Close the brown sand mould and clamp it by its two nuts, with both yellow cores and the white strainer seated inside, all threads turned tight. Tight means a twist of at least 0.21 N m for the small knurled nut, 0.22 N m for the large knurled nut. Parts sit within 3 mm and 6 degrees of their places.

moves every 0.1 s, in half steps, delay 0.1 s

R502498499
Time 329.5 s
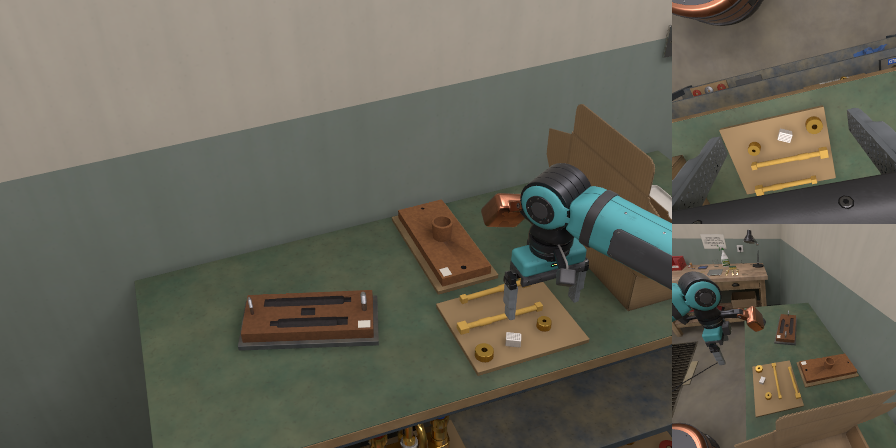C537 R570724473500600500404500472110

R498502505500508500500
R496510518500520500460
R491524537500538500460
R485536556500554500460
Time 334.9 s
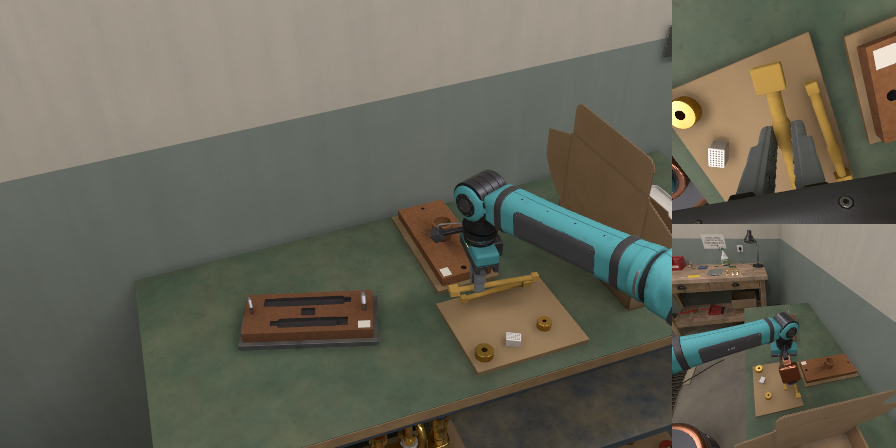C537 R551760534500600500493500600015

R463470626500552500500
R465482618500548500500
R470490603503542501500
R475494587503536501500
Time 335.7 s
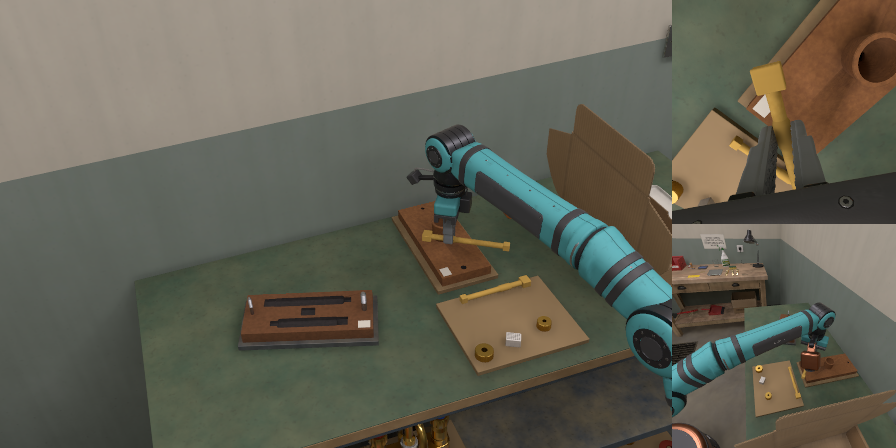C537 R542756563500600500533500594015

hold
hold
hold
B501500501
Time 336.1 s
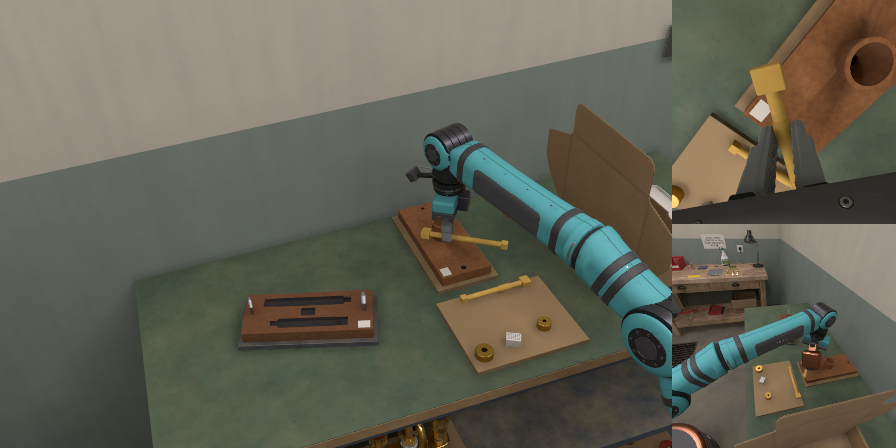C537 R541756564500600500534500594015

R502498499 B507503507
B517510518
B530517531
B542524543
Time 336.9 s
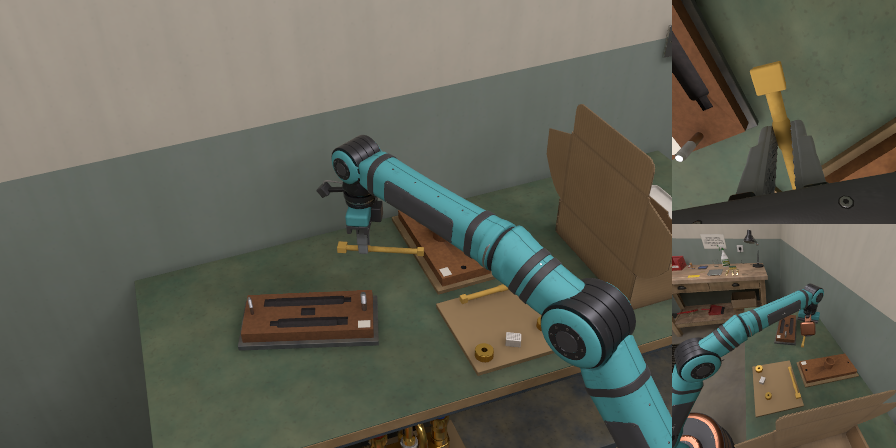C537 R488756557500600500518500598015

B543525546
B533519536
B522512523
hold
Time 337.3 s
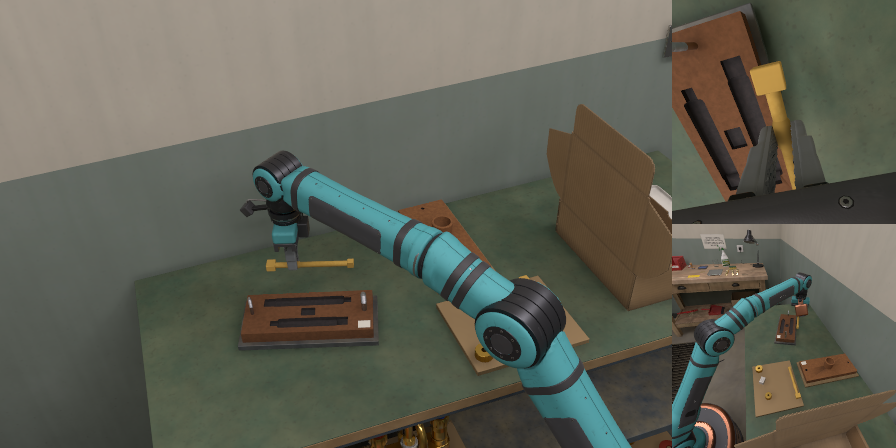C537 R451756547501600500505500600015

hold
hold
hold
hold
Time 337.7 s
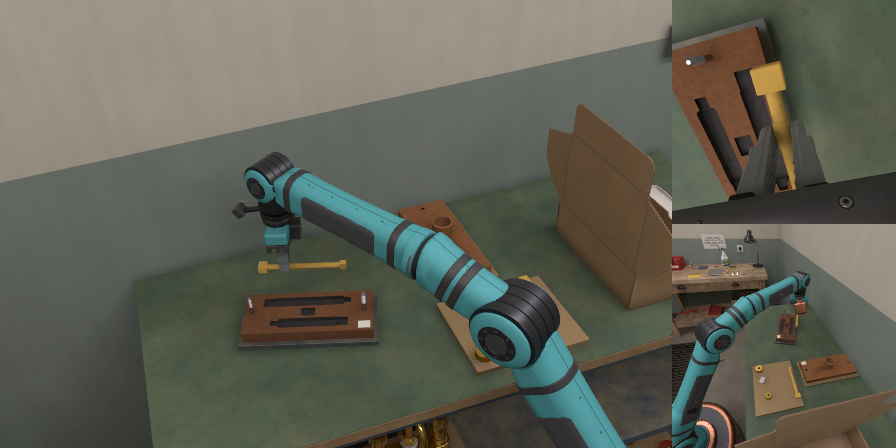C537 R451756546500600500505500600015

hold
hold
R506510483
R509526467501498502500
R512546452501496502500
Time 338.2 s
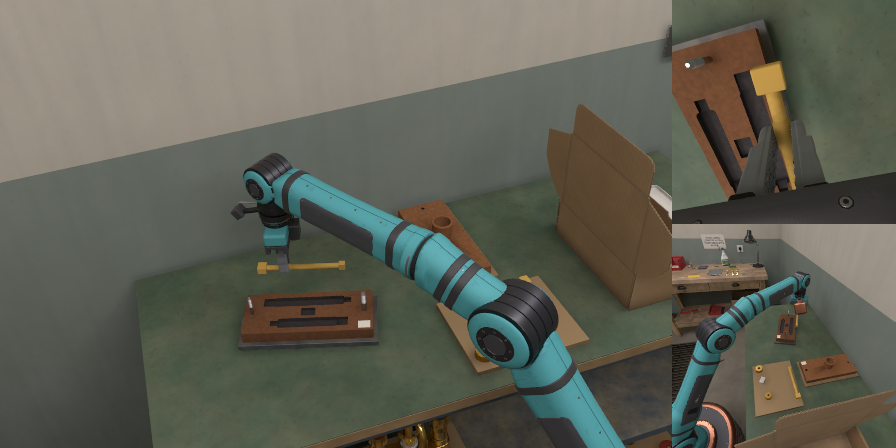C537 R451756546500600500505500600015

R514552451
R511552462
R507546476
R505528488
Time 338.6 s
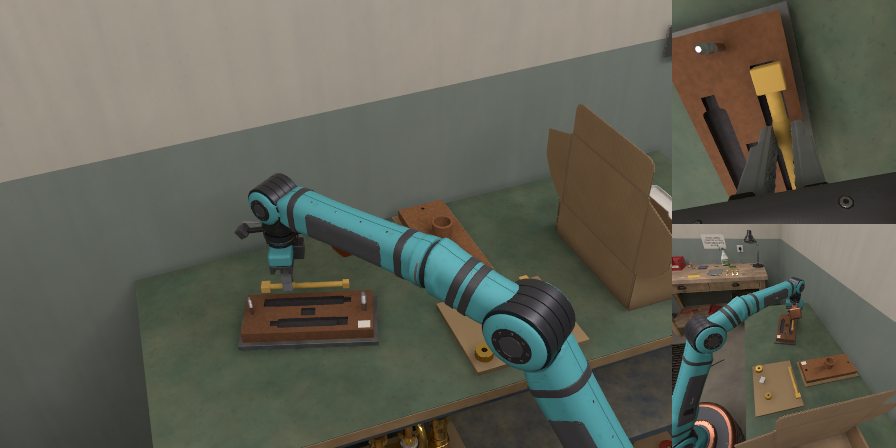C537 R452766538500600501503499600015

hold
R503500498500498500500
hold
R503496501
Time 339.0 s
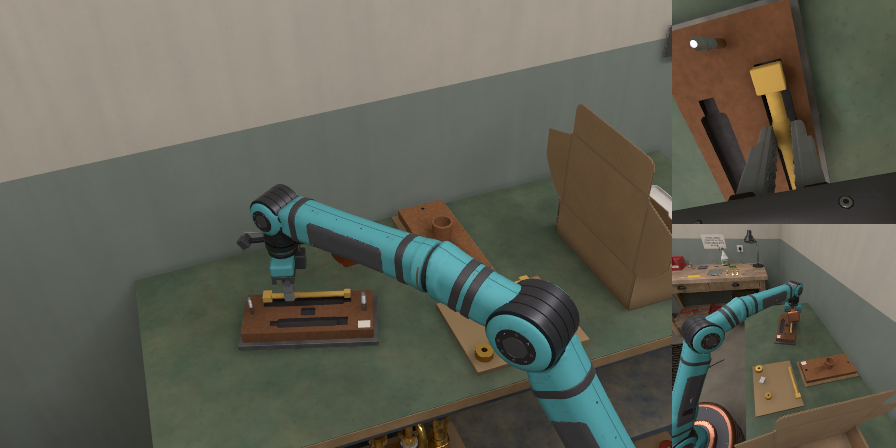C537 R452769538500600501503499600015

hold
R503498501
R502502499
R502504499
R502506499
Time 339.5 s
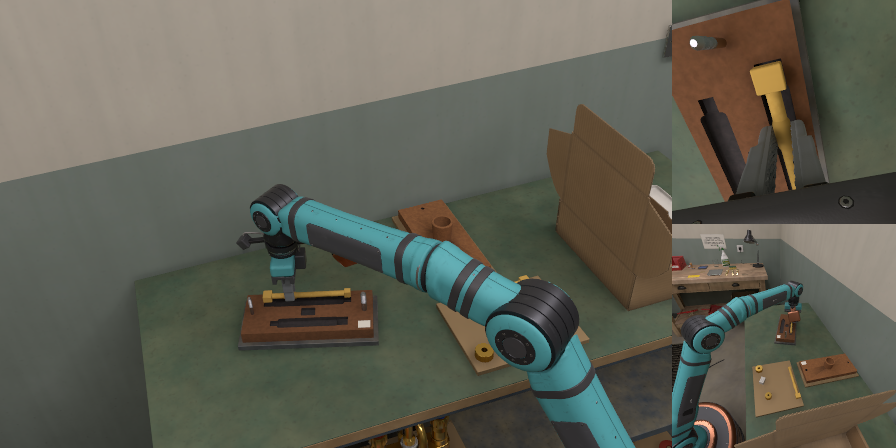C537 R452769538500600501503499600015

R504506500
R504508500
R504508500
R502508499
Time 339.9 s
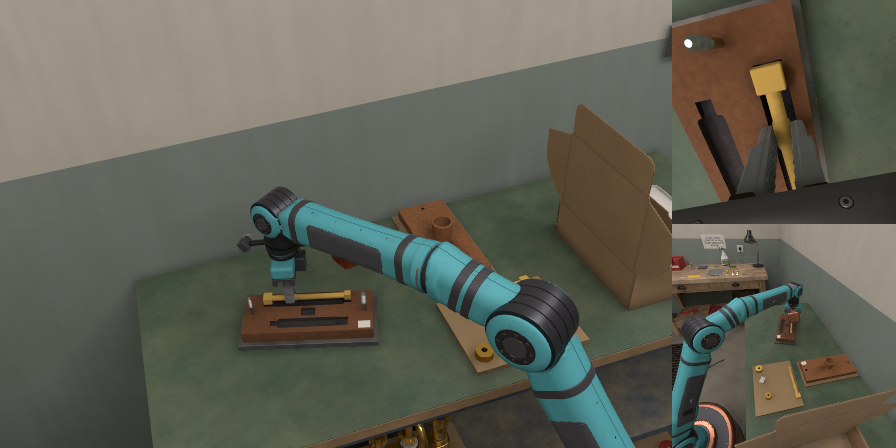C537 R453771538500600501503499600015

R502508499
R502508499
hold
R502502499
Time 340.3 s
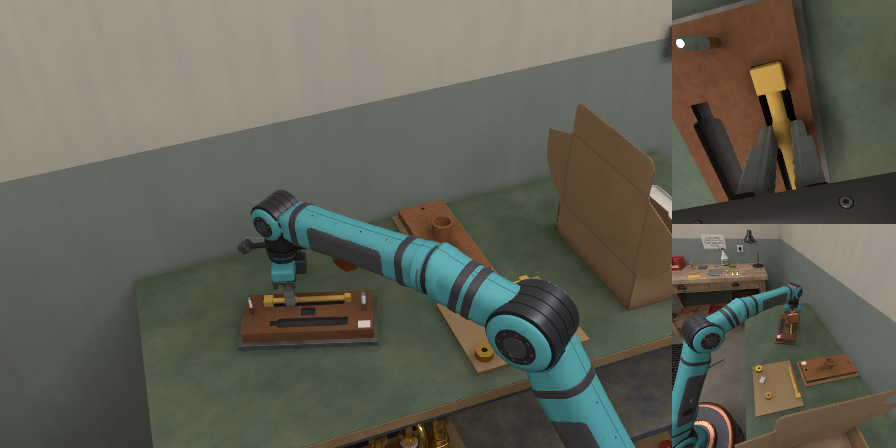C537 R452772538500600501503499600015

hold
hold
R504496500500500500510
R504496500500500500507
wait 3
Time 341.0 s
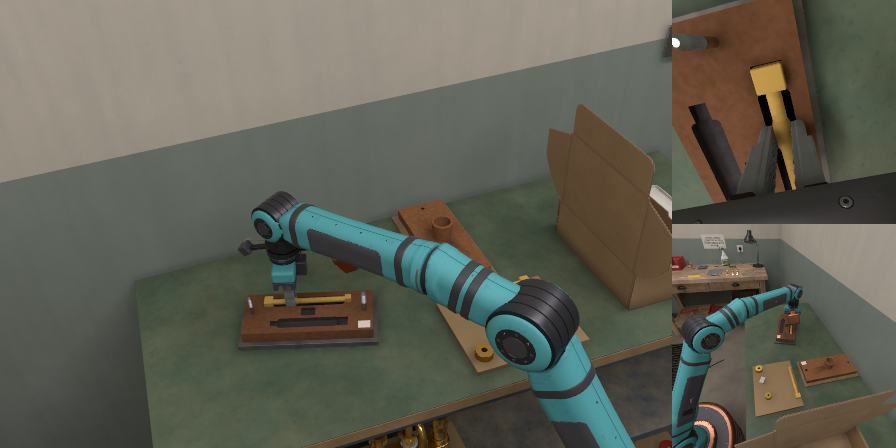C537 R453773538500600501503499600015

hold
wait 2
R502484499
R504462500498500501500
R523434501
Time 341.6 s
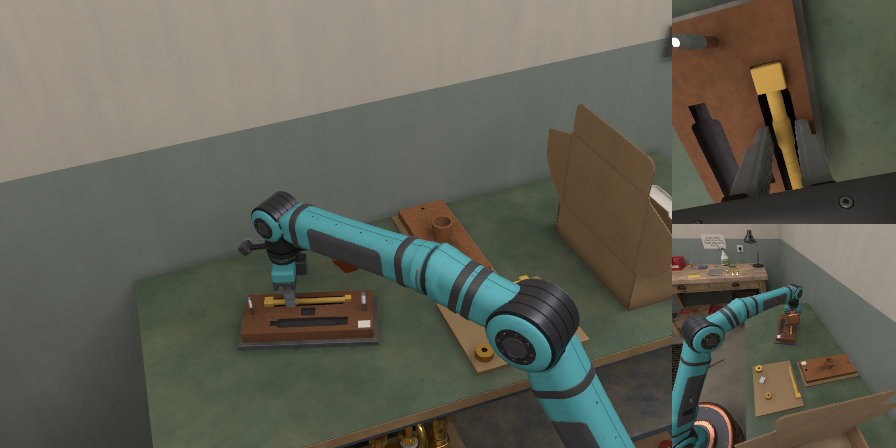C537 R453772538500600500503500600022

R556414506498496501500
R593408508500494500513
R623414512500492500500
R642430513500490500500
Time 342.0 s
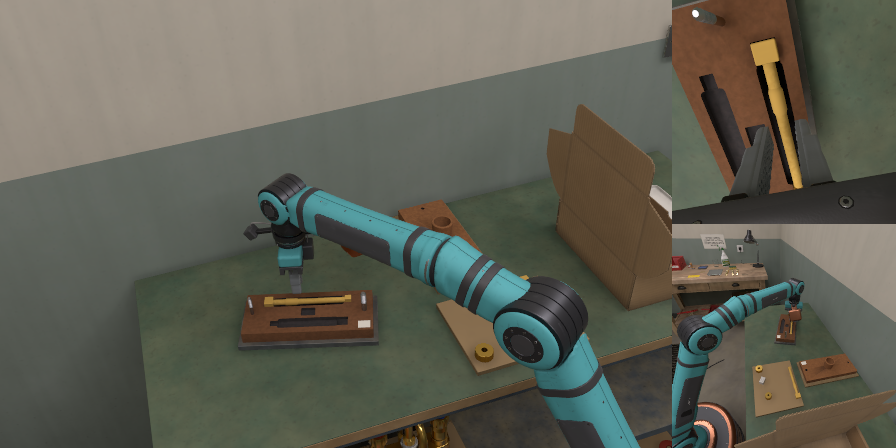C537 R462760539500600500500500600034

R655444515500490500500
R661458514500488500500
R664468512500488500500
R665482509502488499500
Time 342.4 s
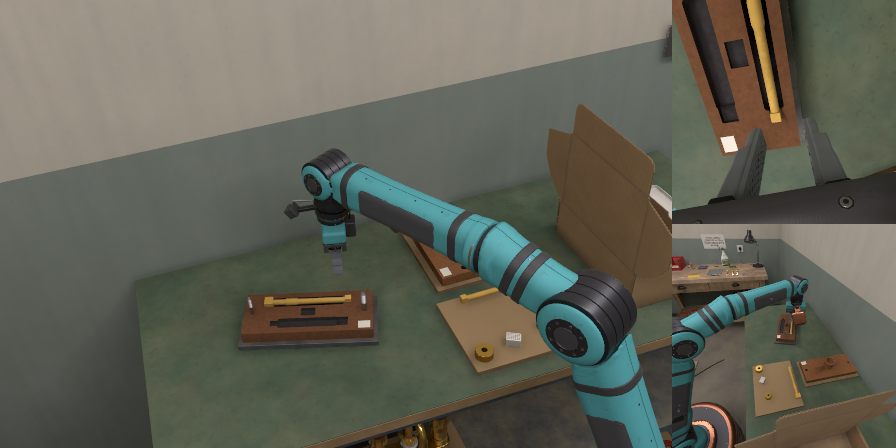C537 R486751541499600500494500600035

R665496509502488499500
R666508506501486497500
R665518504499486498500
R662524504499486498500
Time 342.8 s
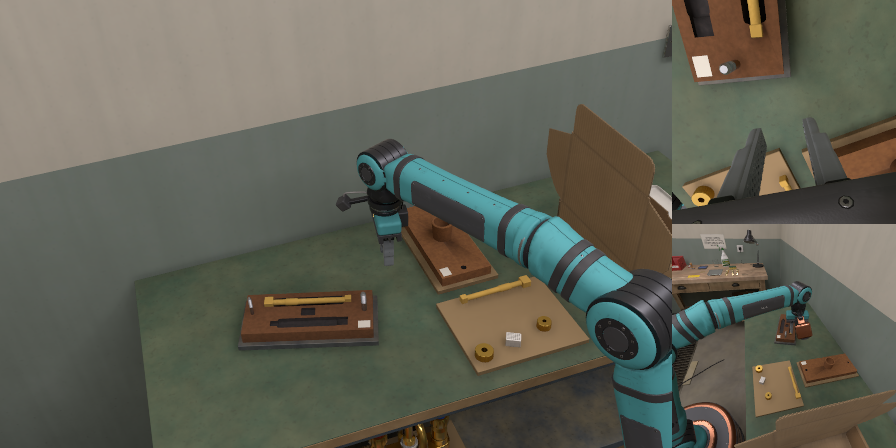C537 R513751543499600500487500599035

R662528504502488499500
R662532504502488499500
R662536504502486499500
R655542503501486497500
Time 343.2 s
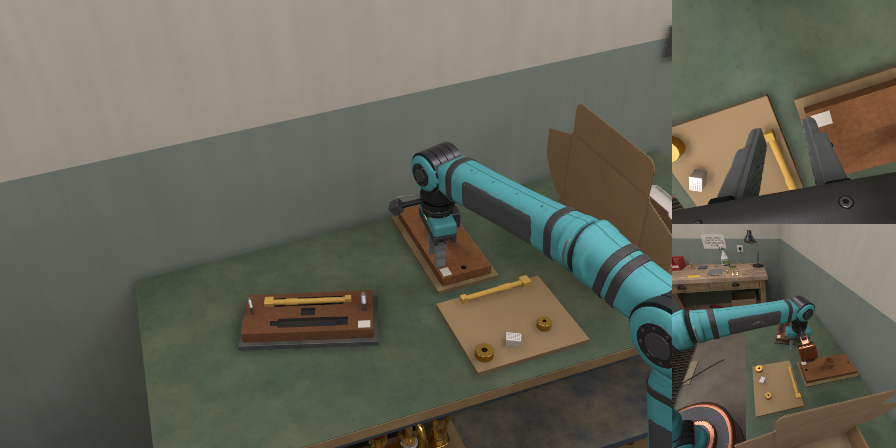C537 R540756544499600500479500598035

R646546503501488497500
R627552502501490497500
R604556502500492500500
R575556499500494500500
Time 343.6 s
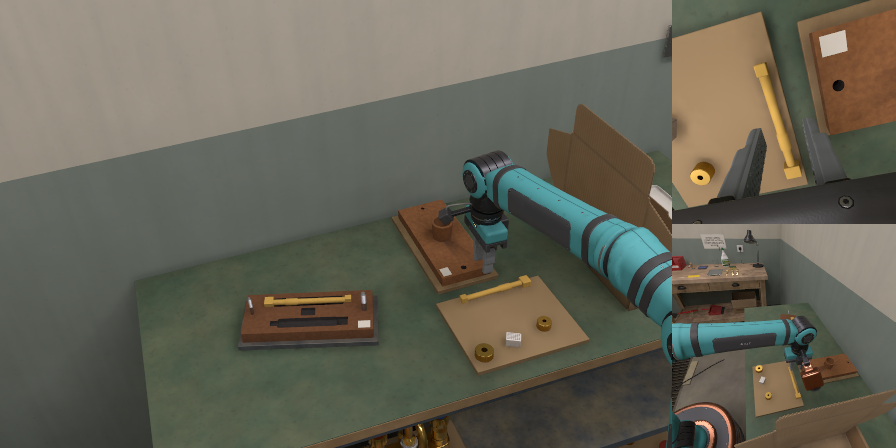C537 R563764544500600500473500596035

R547550499
R525538500
hold
hold
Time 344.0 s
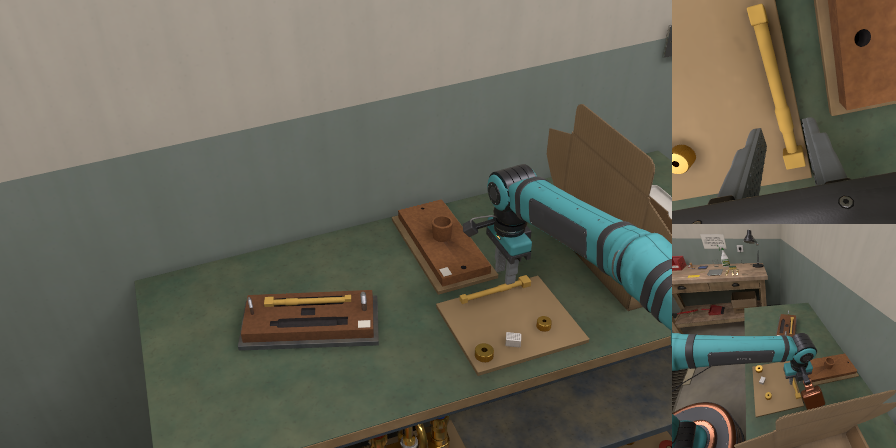C537 R571772545499600499471500596035

hold
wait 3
R498498497
hold
R498500497
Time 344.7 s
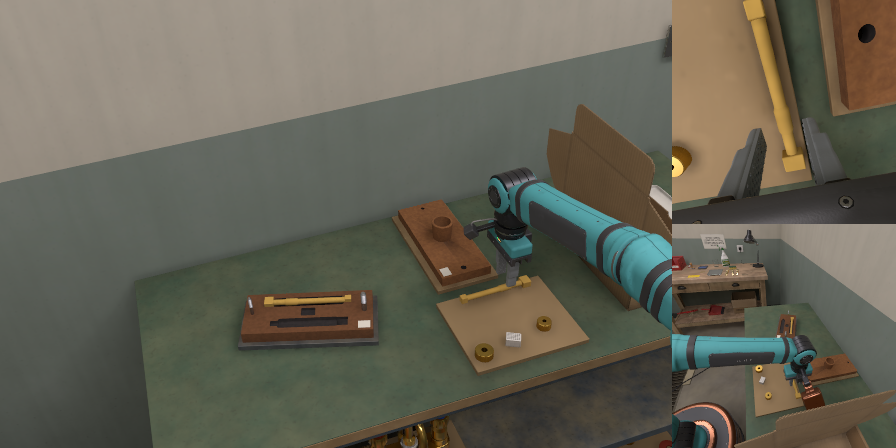C537 R571773545500600500471500596035

hold
hold
R499512498
R498526497
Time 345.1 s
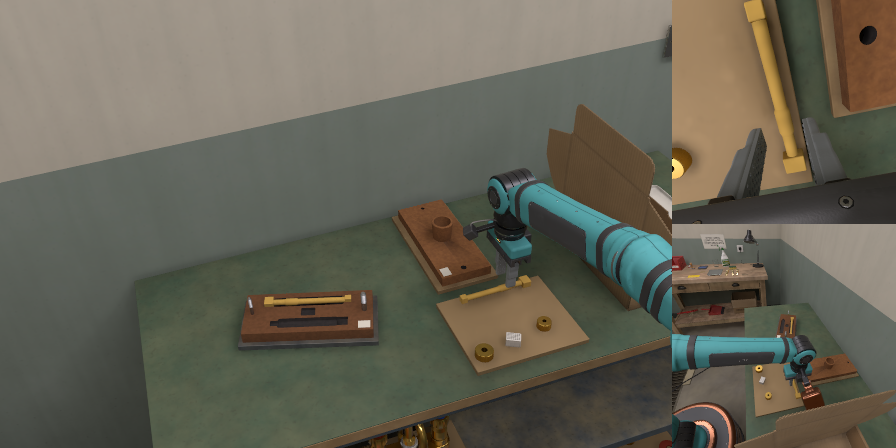C537 R571773545500600500471500596035

R498536497
R499532498
R499520498502500499500
hold
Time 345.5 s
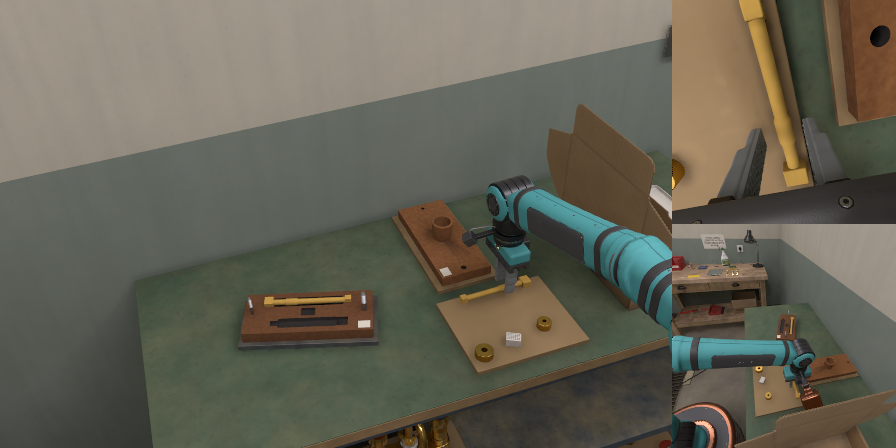C537 R571778545500600500471500596035

hold
hold
hold
R502498499500500500476
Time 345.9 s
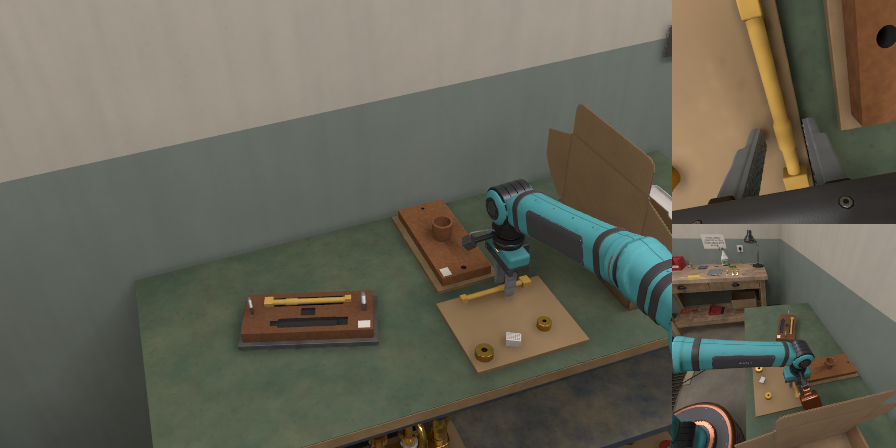C537 R570779544500600500471500596035

hold
hold
hold
R499486498
R498464497
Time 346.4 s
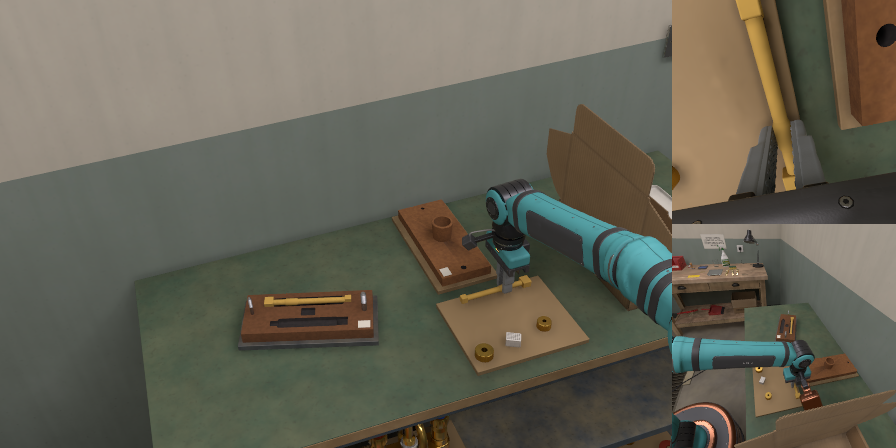C537 R571779545500600500471500596015

R483436494
R460412486500504500500
R429402480500506500500
R400404473500510500500
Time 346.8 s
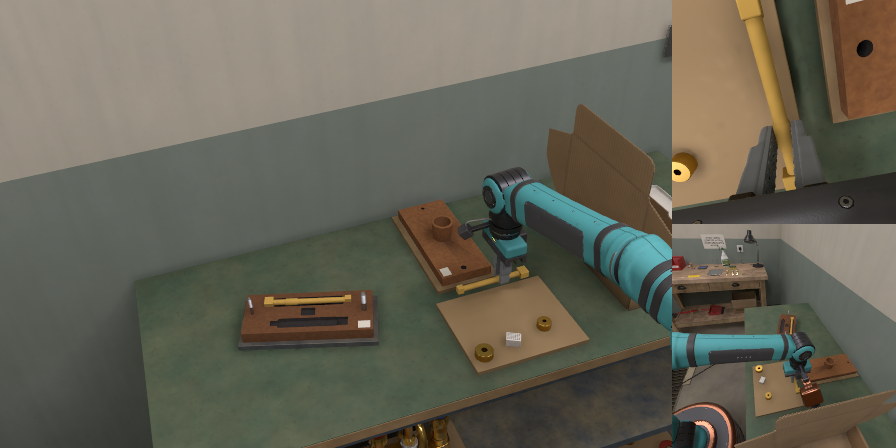C537 R566767543500600500472500596015

R379414467500510500500
R367426462498512501500
R360438459498512501500
R358446458499514503500
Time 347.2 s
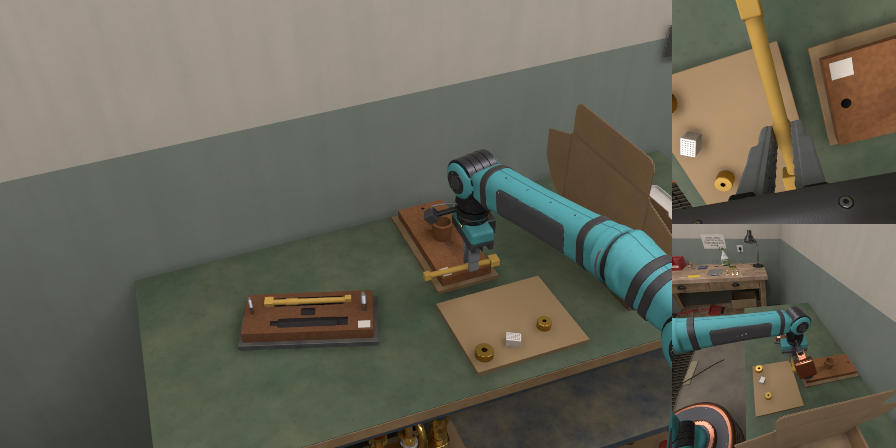C537 R545754538501600500479500598015

R354454460501514502500
R354460460499514503500
R351468459498514501500
R350476457498514501500
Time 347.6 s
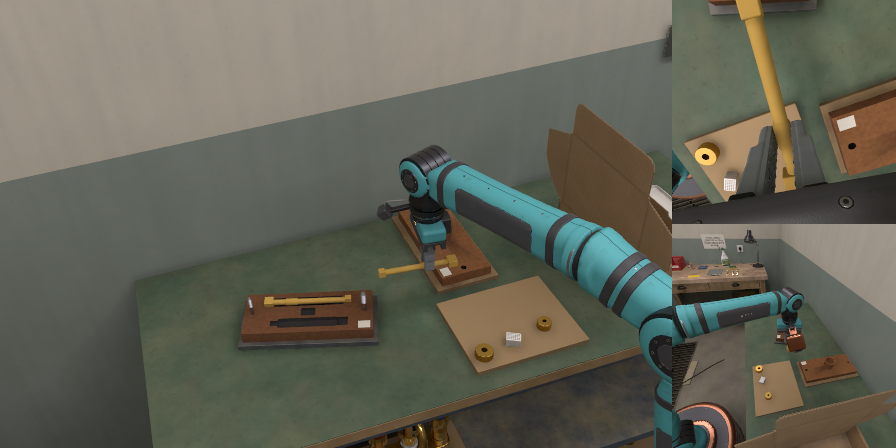C537 R524748532501600500486500599015

R347488459498514501500
R348500461501514502500
R350518464499514503500
R353534470501512502500
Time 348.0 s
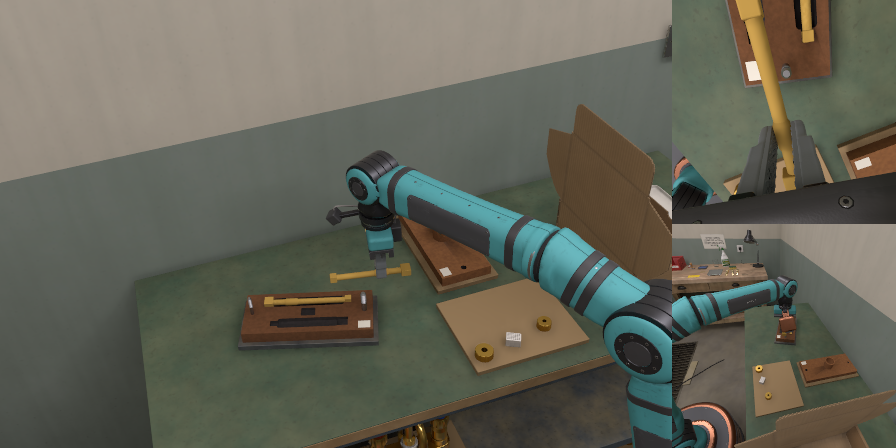C537 R496747525501600500495500600015

R363552476499512503500
R377566484499510503500
R400576489498508501500
R426576495500506500500
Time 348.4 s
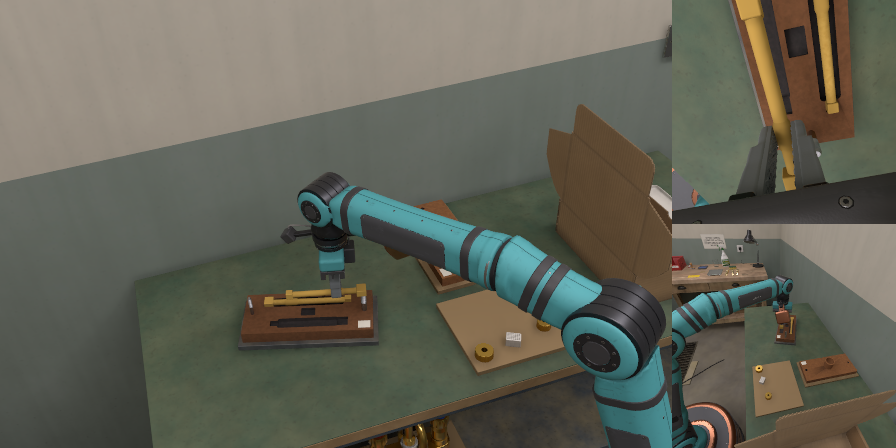C537 R477755521500600500501500600015

R452570497500504500500
R474558498
R490540499
R497522499
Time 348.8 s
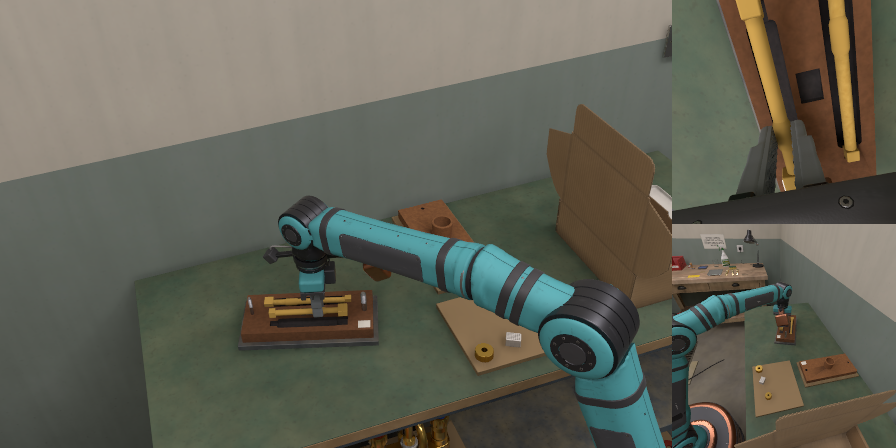C537 R468767521500600500503500600015

hold
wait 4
R504496500
R505494502
hold
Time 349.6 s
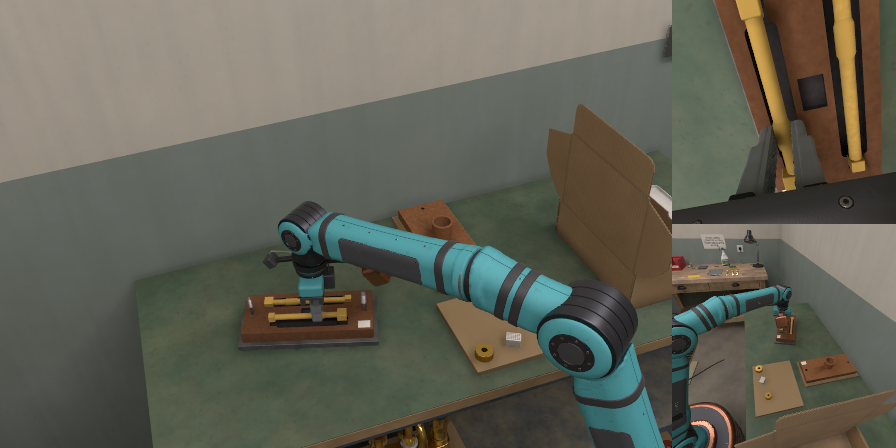C537 R468769521500600500503500600015

R504496500
hold
hold
R502498499
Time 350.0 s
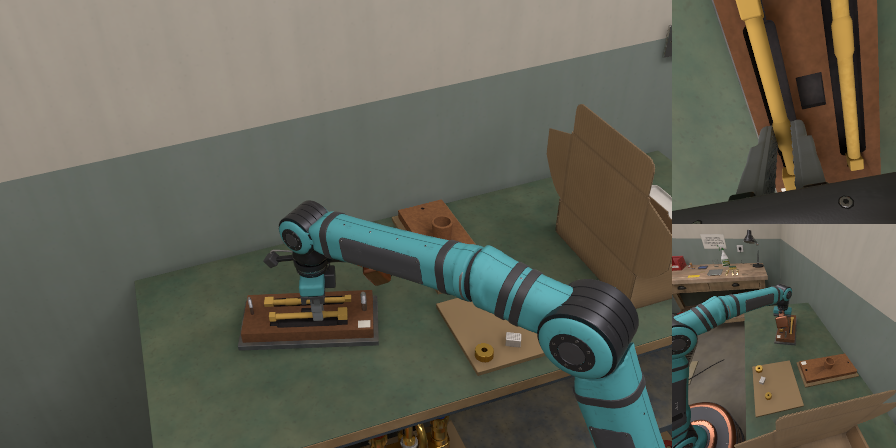C537 R468769521500600500503500600015

R502502499
R502506499
R502508499
R502508499
R502506499
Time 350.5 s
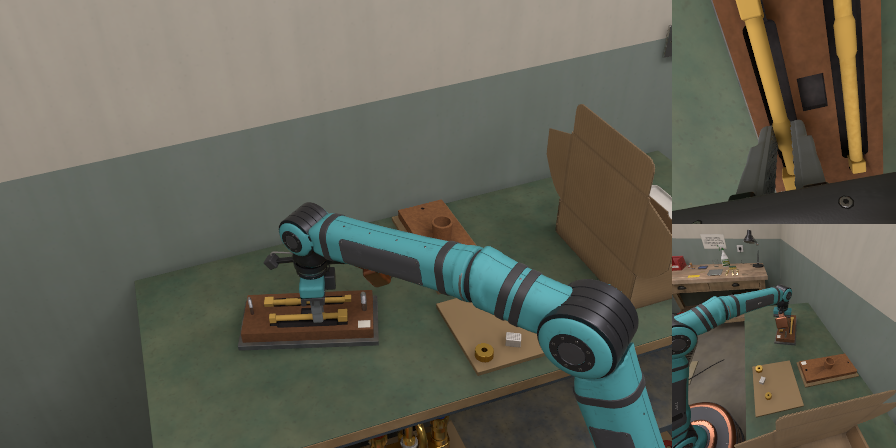C537 R468770521500600500503500600015

R502508499
R502508499
R502508499
R502508499
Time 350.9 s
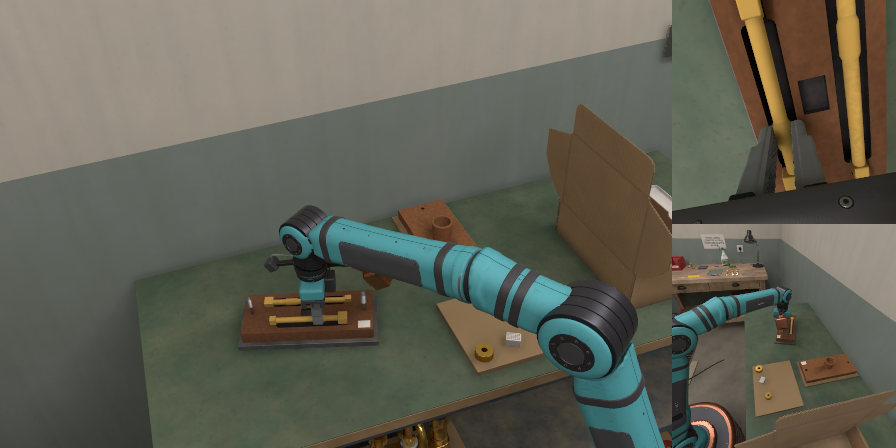C537 R468772521500600500503500600015

R503506498
hold
hold
hold
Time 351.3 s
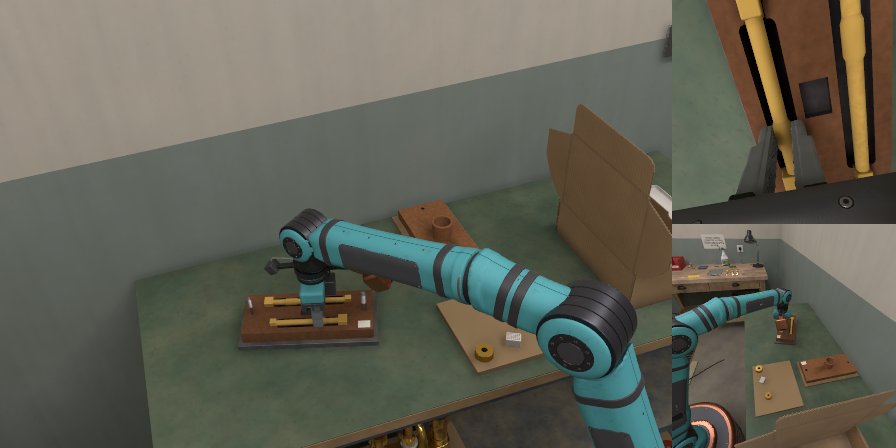C537 R468773521500600500503500600015

R503496501500500500510
R503496501500500500507
hold
hold
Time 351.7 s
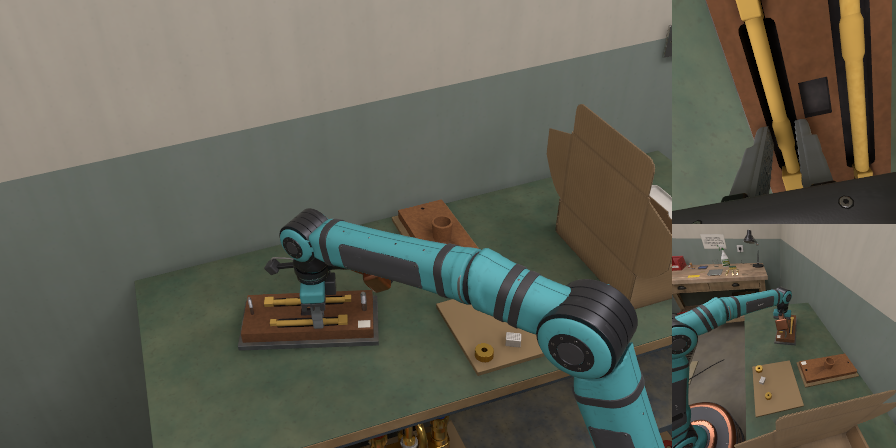C537 R468773521501600500503500600022

R502494499
R503474498
R508448498501498502500
R530416492501488502500
R559398488500476500528
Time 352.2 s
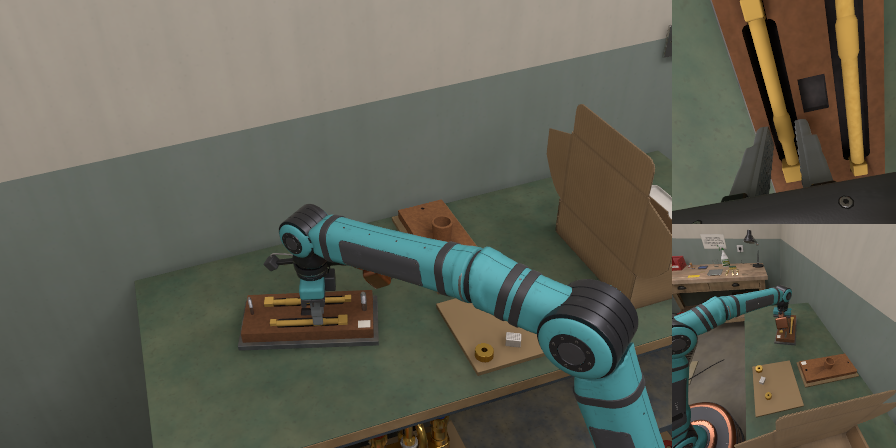C537 R469767521500600500501500600022

R594394480500462500500
R622408476500452500500
R642432471500444500500
R654454472500440500500
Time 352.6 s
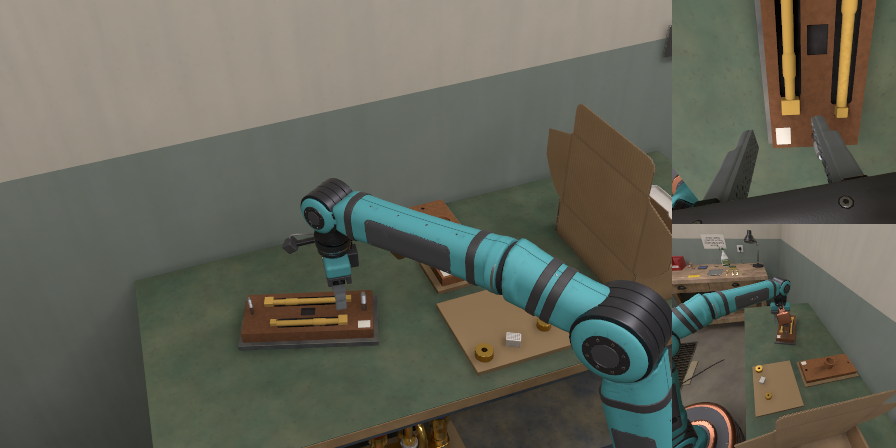C537 R486752517500600500477500597050

R658480472500438500500
R662496474500438500500
R664508473500438500500
R664512473500438500500
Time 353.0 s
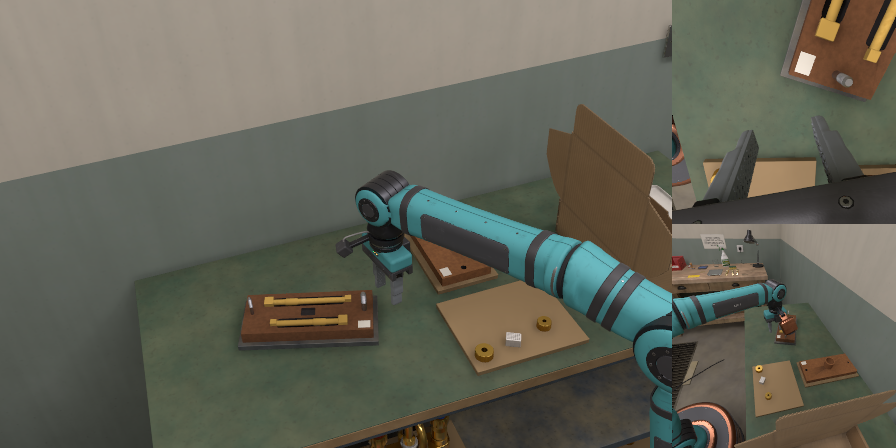C537 R512750513499600500444500583050

R662516474500438500500
R662522474501438497500
R660528475501438497500
R658536476502438499500
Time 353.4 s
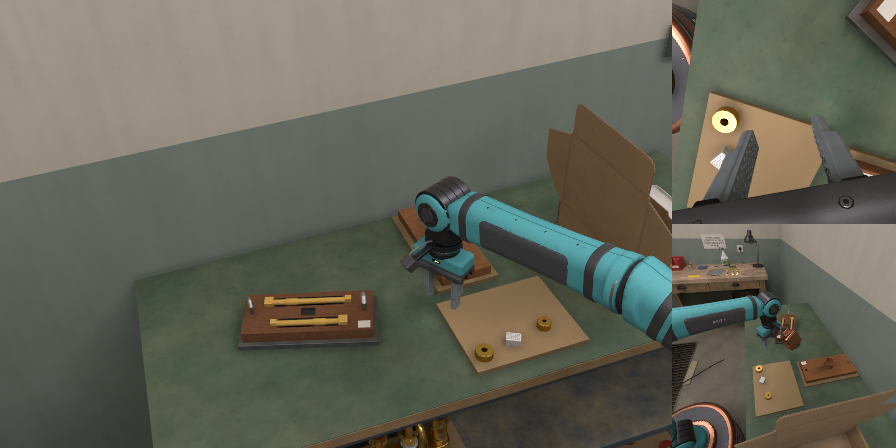C537 R539754509500600500419500558050

R648544477500442500500
R634552478502448499500
R608560481502458499500
R582564487502468499500
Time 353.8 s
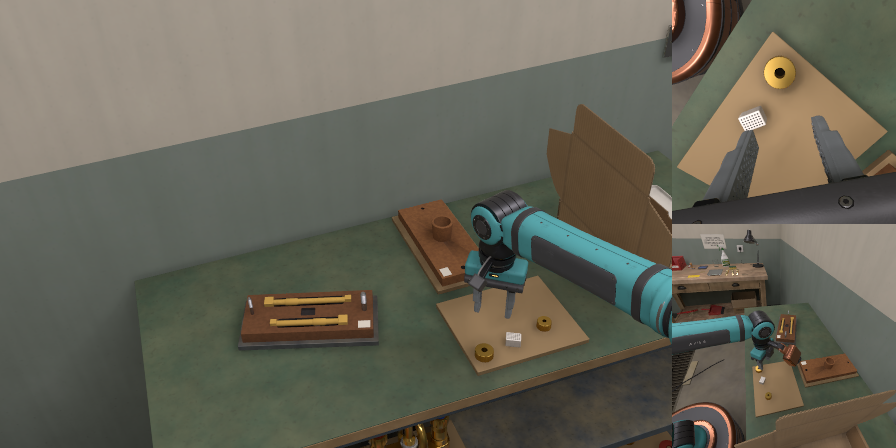C537 R561762506499600500405500531050

R552560491
R529550495499490498500
R512532498
R505514497
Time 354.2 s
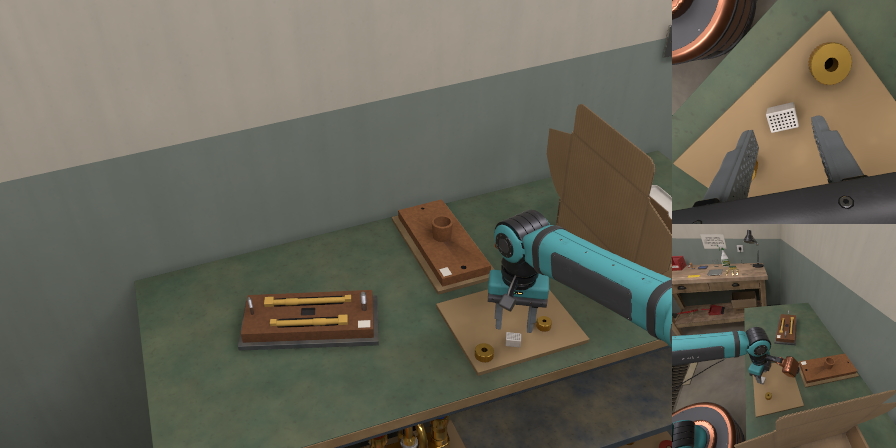C537 R568771505500600499402500522050

hold
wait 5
R499498498
hold
hold
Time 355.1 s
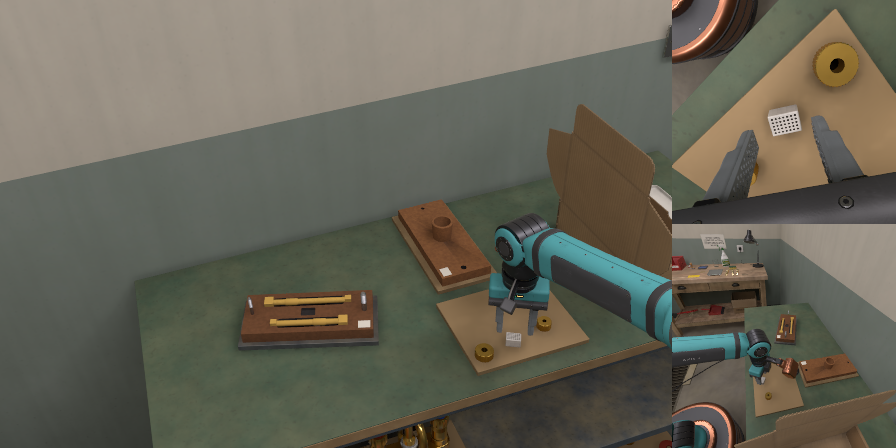C537 R568772505500600499402500522050

R499514498
R501530497
R501538497
R501534497
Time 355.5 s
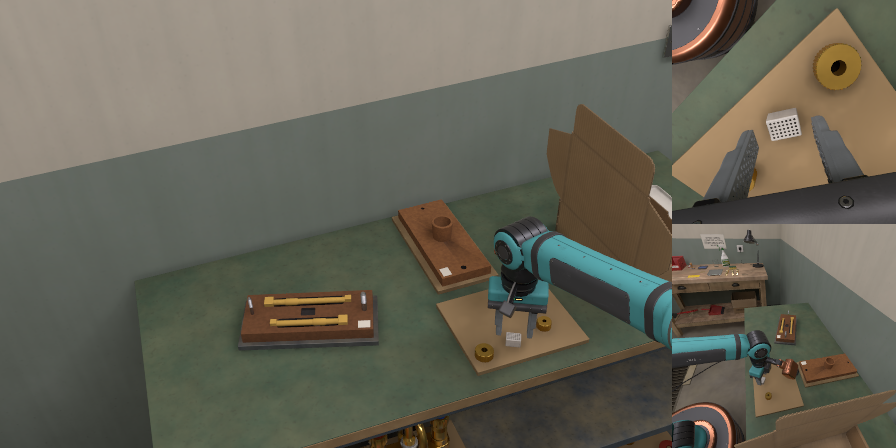C537 R568776505500600499402500522050

R501520497
hold
hold
hold
